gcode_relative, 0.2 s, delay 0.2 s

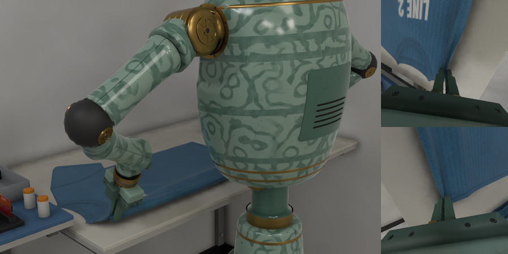R 271 -305 28, 43 0 -90, 90 0 43, 3. L 270 310 28, 43 -1 -90, -90 1 -43, 6. Base. Camera -793 1041 614, 70 -66 -27, -69 -72 -2

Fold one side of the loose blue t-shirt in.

T1 G91 G1 X-0.2 Y0.3 Z-0.3 A0.0 B0.0 C0.0 S1.6
T2 G91 G1 X-0.1 Y-0.1 Z-0.3 A0.0 B0.0 C0.0 S7.1
